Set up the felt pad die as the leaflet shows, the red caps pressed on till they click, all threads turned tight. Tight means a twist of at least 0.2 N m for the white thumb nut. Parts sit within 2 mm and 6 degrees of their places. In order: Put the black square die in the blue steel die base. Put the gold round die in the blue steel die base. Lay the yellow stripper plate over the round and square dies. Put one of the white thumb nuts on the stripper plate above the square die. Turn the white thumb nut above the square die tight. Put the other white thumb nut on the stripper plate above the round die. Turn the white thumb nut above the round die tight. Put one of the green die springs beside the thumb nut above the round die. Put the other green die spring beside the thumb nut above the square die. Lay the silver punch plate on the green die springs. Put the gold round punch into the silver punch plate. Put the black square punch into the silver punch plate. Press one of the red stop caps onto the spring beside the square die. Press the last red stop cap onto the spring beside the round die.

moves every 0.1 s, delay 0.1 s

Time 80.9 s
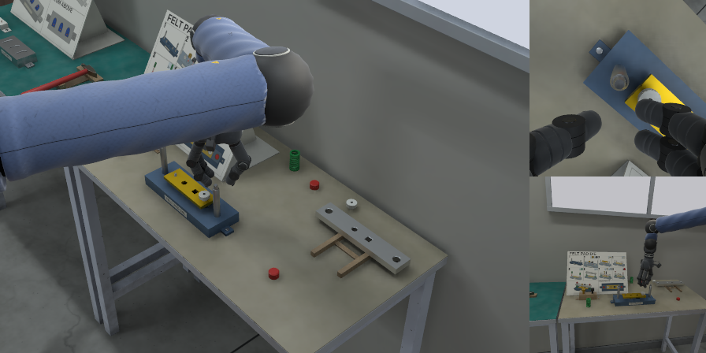C539 R481775594501600501403500524031t500473677i515526678m485527678e503654494

R553495504501508499500
R552497503501508499500
R552499502501508499500
R552500502502508498500
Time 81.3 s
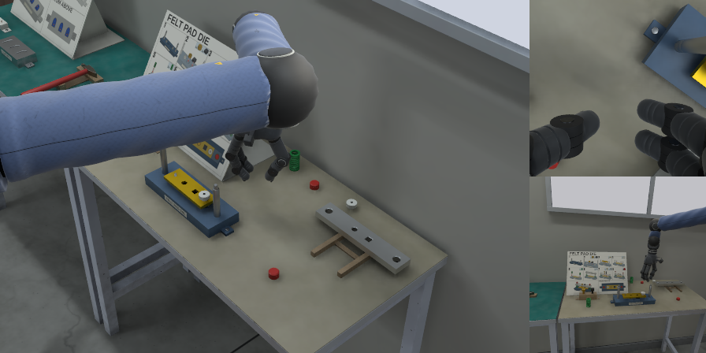C539 R504774596501600502406500535032t500472676i515527678m485527678e504654491

R552502502502508498500e499504502
R553503502502508498500e498504506
R552505502502508498500
R551507502502508498500
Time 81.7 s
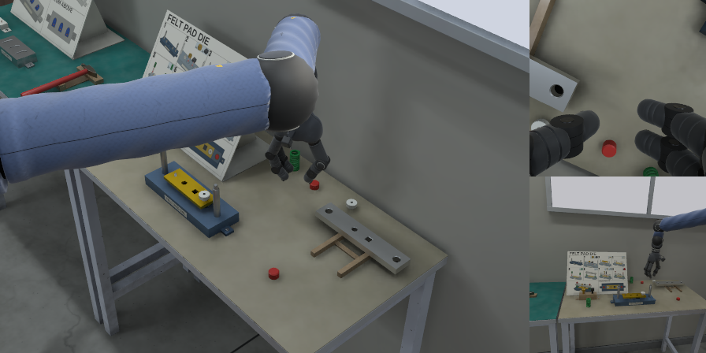C539 R527776596502600504411500546032t500472676i515527678m485527678e504655492

R551511501502508498500
R549512501502508499500
R543516501502507499500
R536520502501505498500
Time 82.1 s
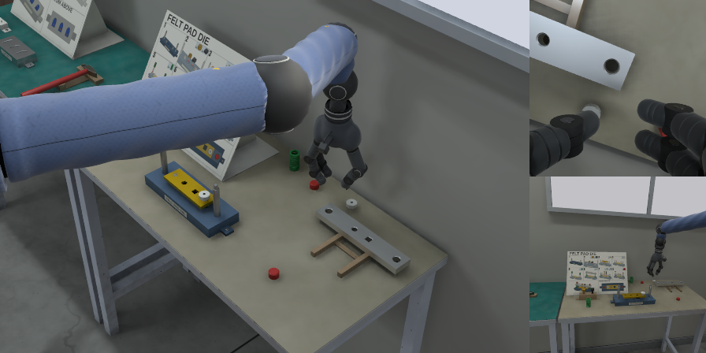C539 R548783597502600505417499555032t500472676i515527678m485527678e501661498

R523520503501503498500
R511517502
R503510500
hold
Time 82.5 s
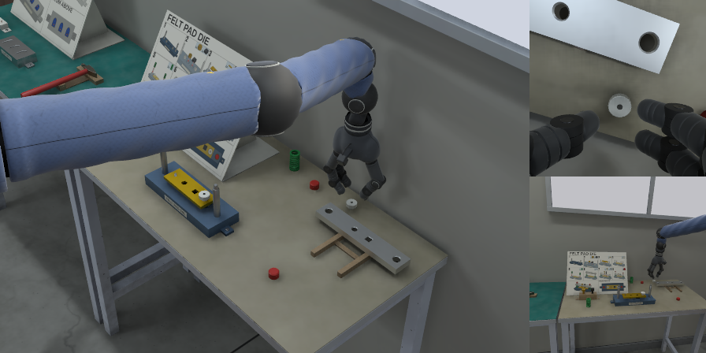C539 R555790598503600506418499558032t500472676i515527678m485527678e498666504

hold
hold
hold
hold
hold
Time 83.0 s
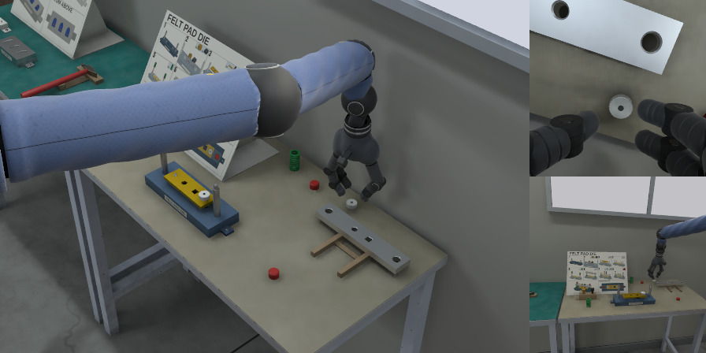C539 R555791598504600506418500558032t500472676i515527678m485527678e498666504

R497498500
hold
R498498499
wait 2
R498508497500499500500t500501500i500499500m500499500
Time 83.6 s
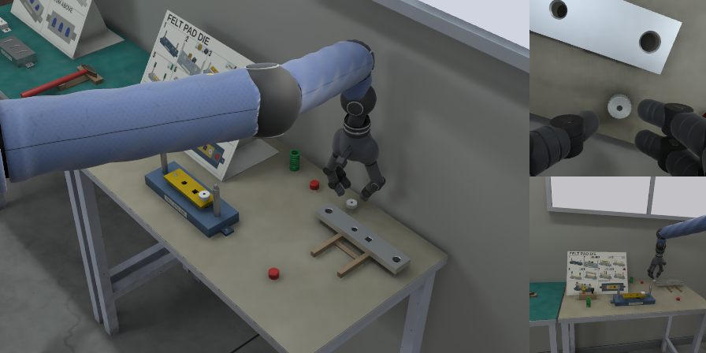C539 R555791598504600506418500558032t500472676i515527678m485527678e498666504

R498518496t500505499i500496499m500497499
R498520496t500502500i500499500m500499500e494514513
R498515499500500499500t500505499i500496499m500496499
R498507499t500499501i500500501m500499501
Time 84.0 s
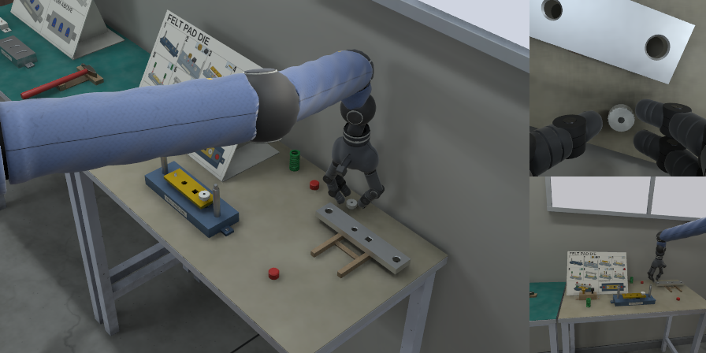C539 R555798597504600506418500557028t500475676i515525678m485526677e497670505

hold
Rm500501501
Ri500501500
Rt500499500
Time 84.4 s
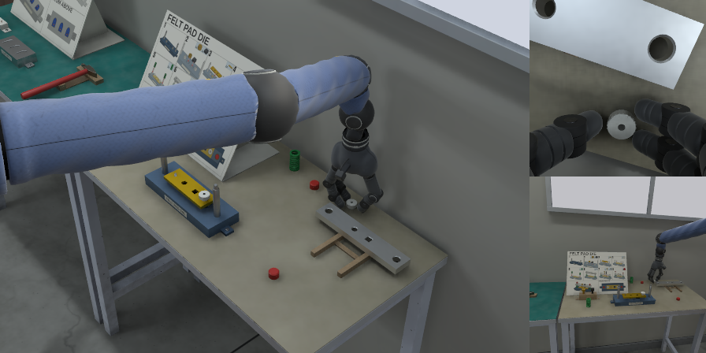C539 R555799597504600506418500557028t500474677i515525678m485525678e497670505

hold
Rt500506500i500495500m500494500
Rt500506500
Rt500506500m500494500
Rt500506500i500495500m500494500
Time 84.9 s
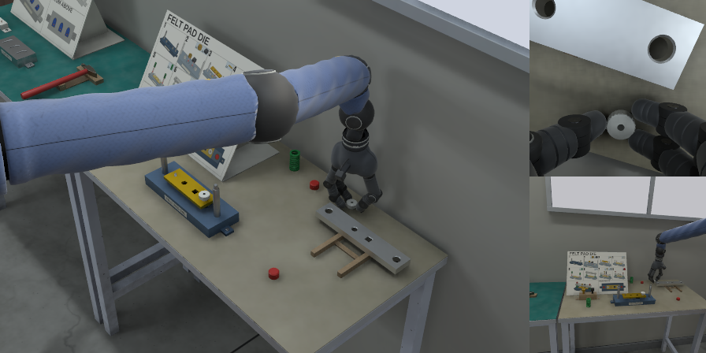C539 R555799597504600506418500557018t500479677i515521678m485520678e497670505

Rt500501500i500495500m500499500
Ri500495500
Ri500495500
Rt500503499i500499500m500497499
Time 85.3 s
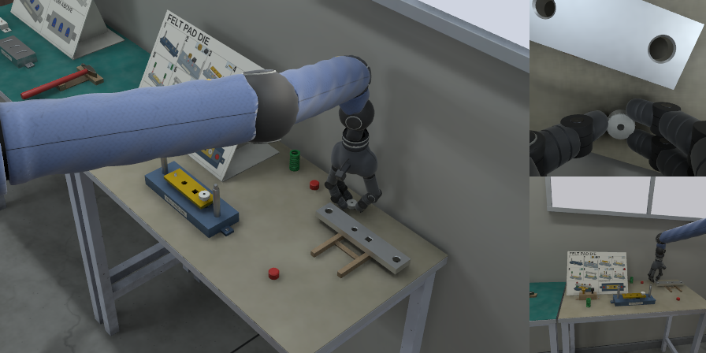C539 R555799597504600506418500557016t500479677i515516678m485520679e497670505

Rt500506498i500498499m500495498
Rt500510497i500496498m500493498
Rt500511496i500494497m500492497
hold
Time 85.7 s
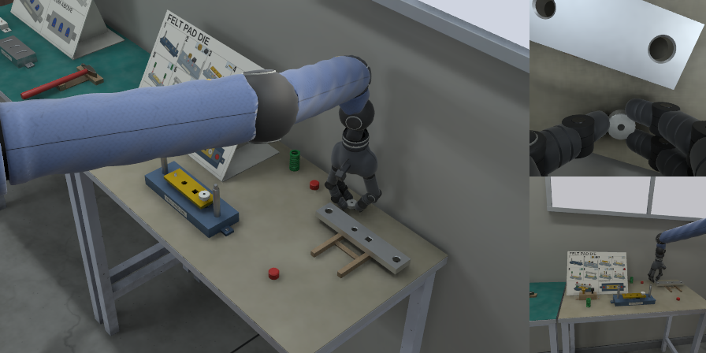C539 R555799597504600506418500557013t500482677i515516678m485519678e497670505

Ri500493497m500491497
Rt500509497
hold
hold
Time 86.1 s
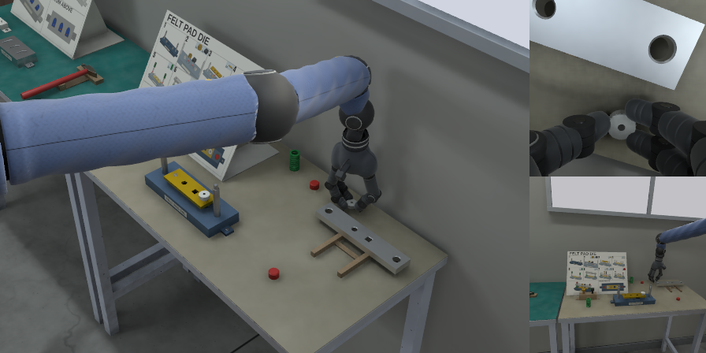C539 R555799597504600506418500557013t500482677i515516677m485519678e497670505

hold
hold
hold
R499497499
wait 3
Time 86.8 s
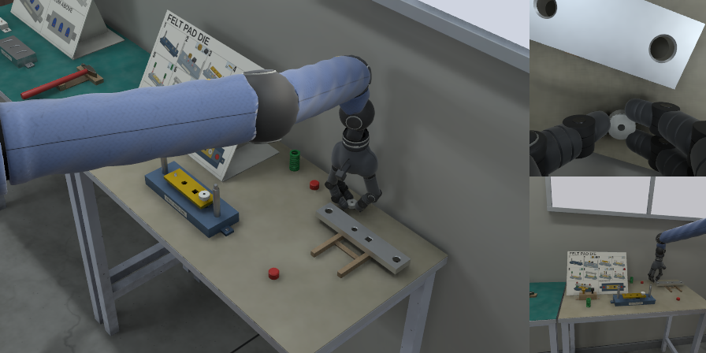C539 R555799597504600506418500557013t500482677i515516677m485519678e497670505

R495484499500495500500
R490469500499490500500
R480463503499485500500
R468468506499482501500
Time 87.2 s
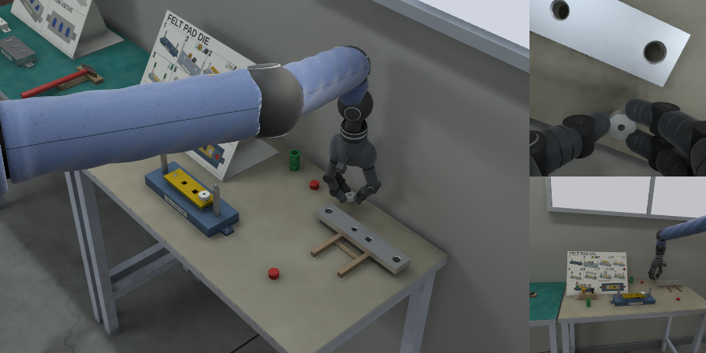C539 R551790597504600506411501546013t500482677i515516677m485519678e500663501

R460476508499481501500
R456482509499481501500
R454488509499481501500
R453490509499480501500e498492507
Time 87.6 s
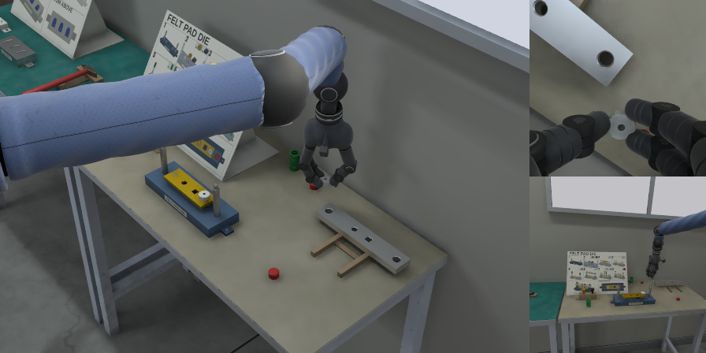C539 R534782601502600506402501520012t500482677i515516677m485519678e501657499

R452493509499480501500e496492509
R452494509499480501500e495493511
R453495508499481501500
R453494508500481501500
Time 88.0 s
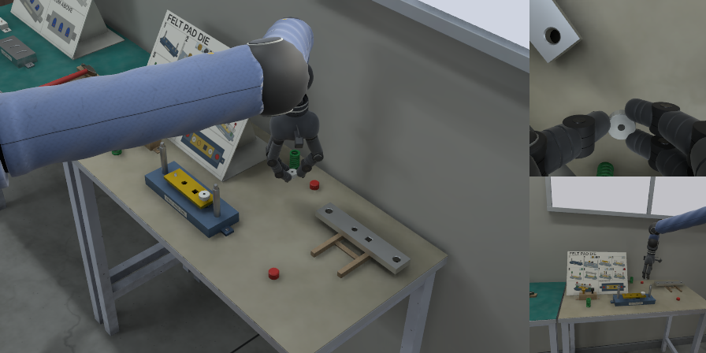C539 R515780605501600505400501491012t500482677i515516677m485519678e500652501

R452495508500481501500
R452494508500480501500
R453494508500480501500
R453494507500481501500e493493515
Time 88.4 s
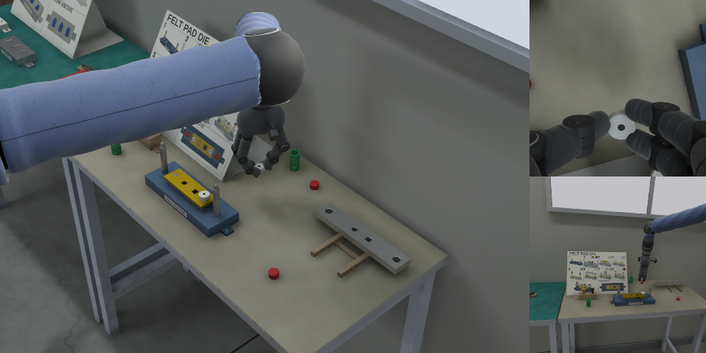C539 R495779609499600505407501463012t500482677i515516677m485519678e499650504

R453494506500481501500
R452494506500481501500
R452496505500481501500
R453494506500480501500
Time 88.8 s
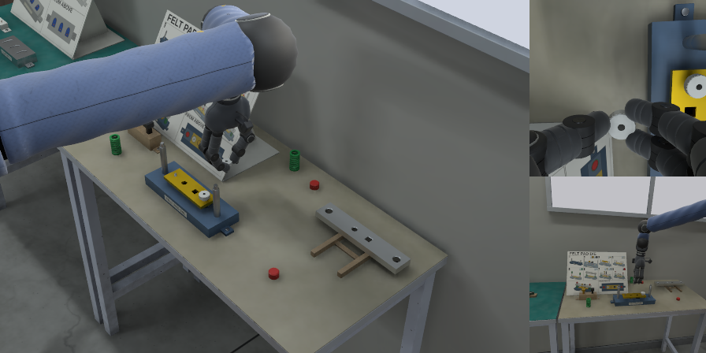C539 R475777612497600505421500439012t500482677i515516677m485519678e496647510

R453495505500480501500
R453498505500481501500e490497518
R454503505501482501500e488499520
R459508504501483501500
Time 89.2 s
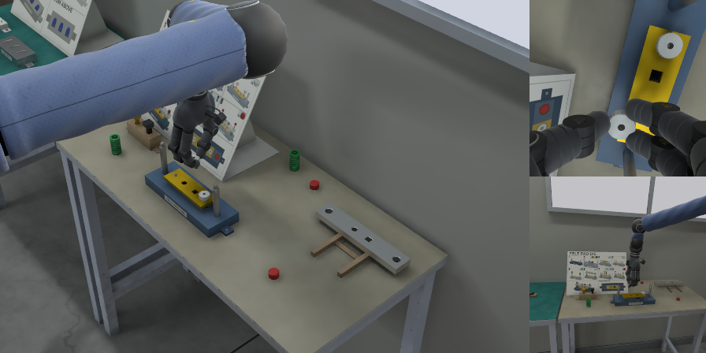C539 R456777614495600504441500419012t500482677i515516677m485519678e492646517

R472513503500486501500
R485517500500491501500
R494511500500496500500
R498503499
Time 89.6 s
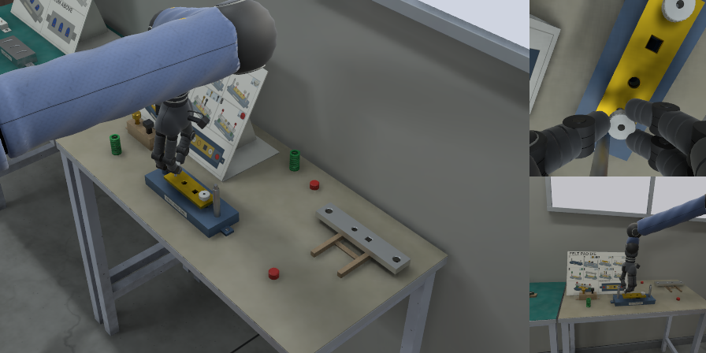C539 R449783615494600503453500412012t500482677i515516677m485519678e489648522

hold
hold
hold
R499500500501500501500
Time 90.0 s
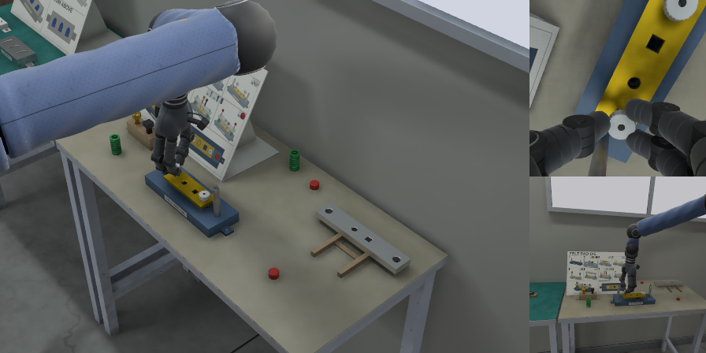C539 R448783615494600503453500411012t500482677i515516677m485519678e489648522

R499502500
R499504500
R498503500
R499503500
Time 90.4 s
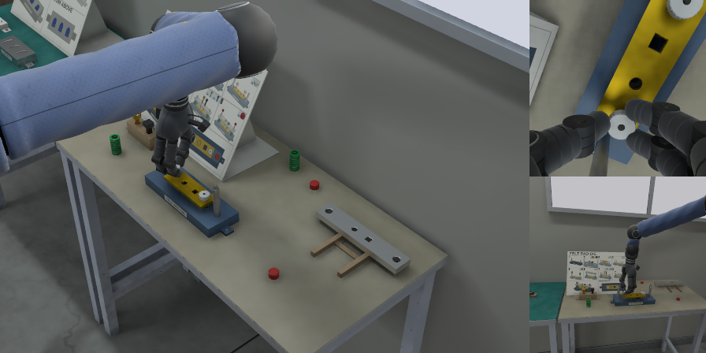C539 R448785615493600504454500411012t500482677i515516677m485519678e490650522

R499503499
R499503499
R499502499
R498501500
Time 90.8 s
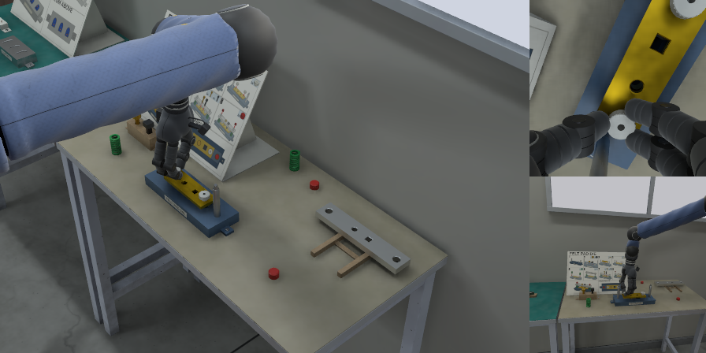C539 R449786615493600504453501411012t500482677i515515677m485518678e489651522

R499498499
Ri500494498
hold
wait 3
R498499499500507500500
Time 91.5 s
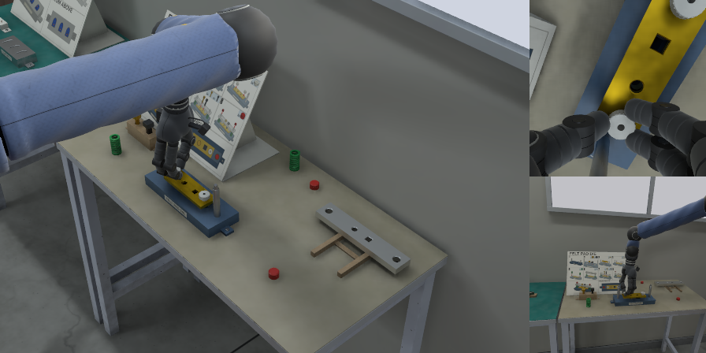C539 R449786615493600504453501411012t500482677i515515677m485518678e490651521

R498499499500514500500
R498499499500517500500
R498499499500518500500
R497499499500518499500
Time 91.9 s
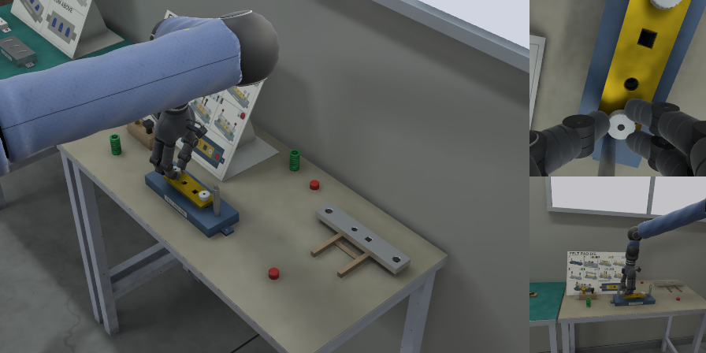C539 R449786615494600506435500424012t500482677i515515677m485518678e491653520

R497499500500517499500
R497499500500510500500
hold
hold
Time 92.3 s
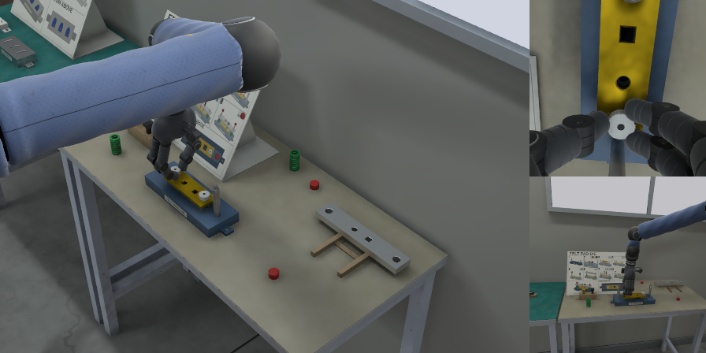C539 R449786615495600506424500435012t500482677i515515677m485518678e491655519

R499498500500500500500
hold
hold
hold
R499498499
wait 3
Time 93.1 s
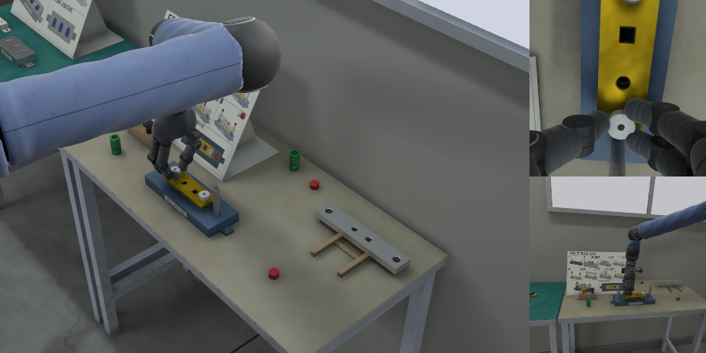C539 R449786615495600506424500435015t500480677i515516677m485519678e491655519

Ri500495499m500493498
Rt500505498i500498499m500497499
Rt500499500i500500499m500500499
Rt500498500i500502500m500501500
Rt500497500i500503500m500502500
Rt500496500i500504500m500504500
R499499500t500491500i500509500m500509500
hold
Ri500506501m500504500
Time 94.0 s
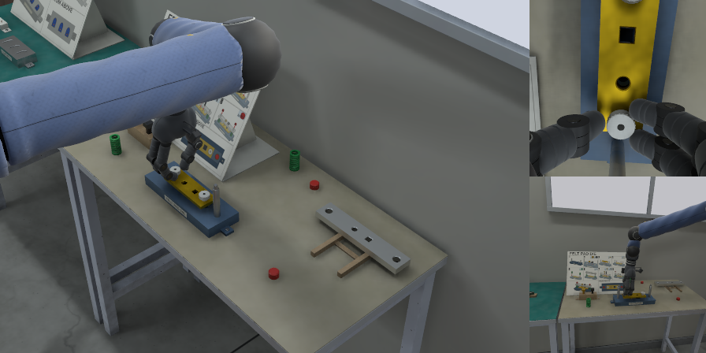C539 R449786615495600506424500435028t500474677i515523677m485525678e491655519

Ri500503501
hold
R494499498498500498500i500501500
R487500495495501496500t500501500
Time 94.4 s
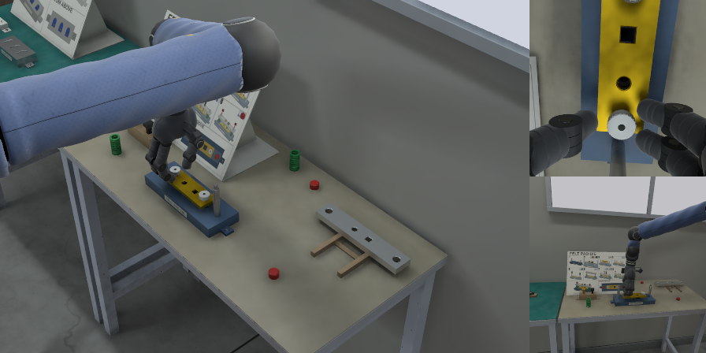C539 R449786615495600506424500435034t500470677i515527678m485528678e490655520

R488500490495501495500
R496499483497500497500
R498499476t500503499
R491500474t500507498
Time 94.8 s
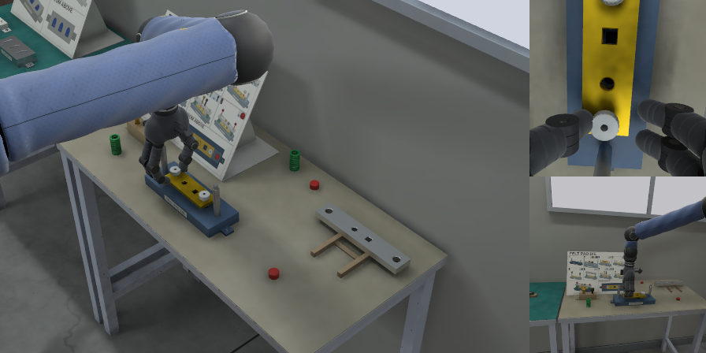C539 R446787610500600501423501436039t500465678i515527678m485528678e490654521

R478499483t500509498
R468498498t500509498
R471498516t500507498e485503524
R483499530t500501499e481501529
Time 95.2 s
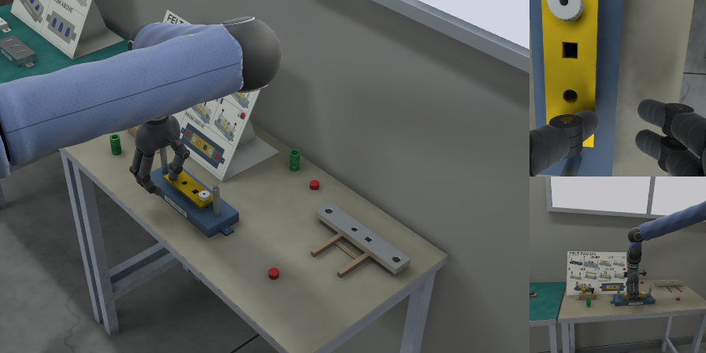C539 R438787606500600501423501436031t500473676i515527678m485528678e488655524

R501499530t500498501
R517499522t500496501
R523498507
R521498493
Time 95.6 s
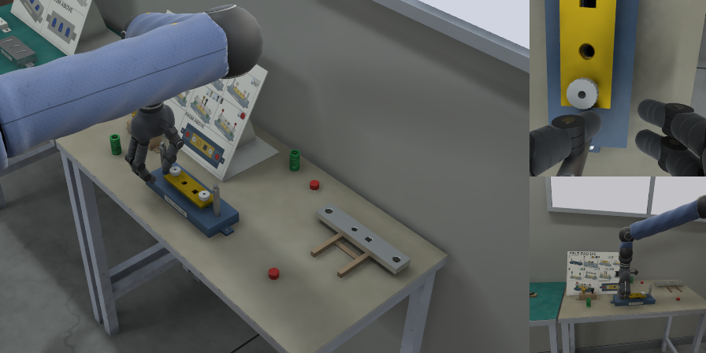C539 R440787617500600500423500436033t500472676i515527678m485528678e485655528

R515498483
R511498477
R501499474
R489499475t500507499
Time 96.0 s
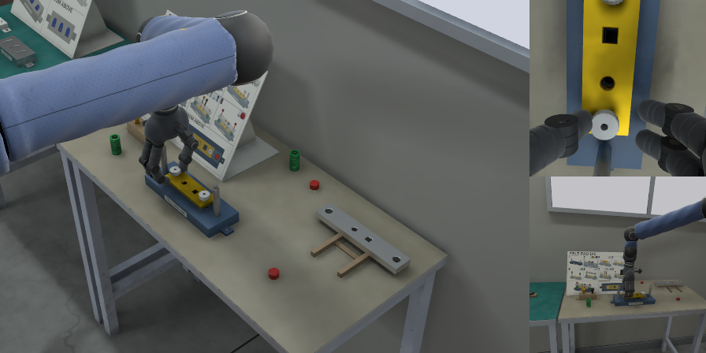C539 R447787610500600501423501436039t500465678i515527678m485528678e490654521

R476499484t500508499
R467499497t500510498
R471499514t500506499e485502524
R483499529e481499529
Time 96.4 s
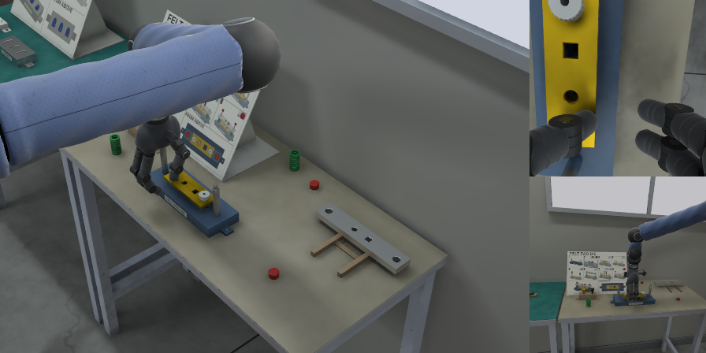C539 R438787606500600501423501436031t500473676i515527678m485528678e488655524

R501499530t500498500
R516498522
R522498507t500496501
R521497493
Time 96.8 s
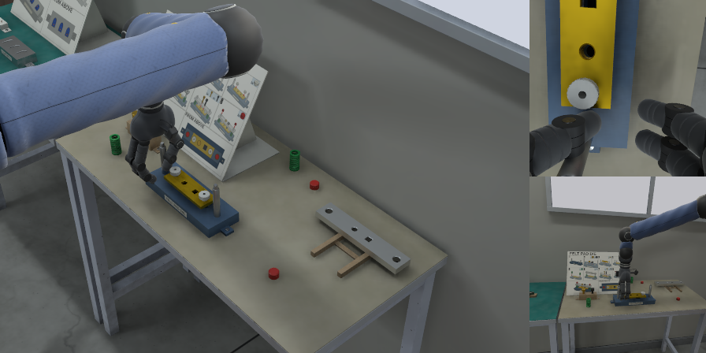C539 R440787616500600500423500436032t500472676i515527678m485528678e485655528

R515498483t500499500
R511499477
R501499475t500504499
R489499476t500507499
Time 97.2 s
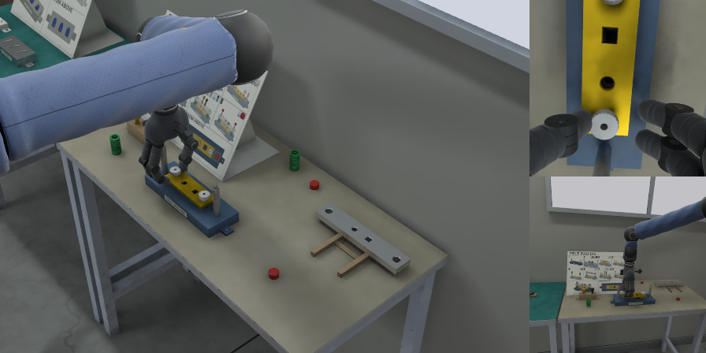C539 R447787610500600501423500436039t500466678i515527678m485528678e490654521

R476498484t500508499
R467498497t500509498e492502513
R471498514e485500524
R482499530e482504526
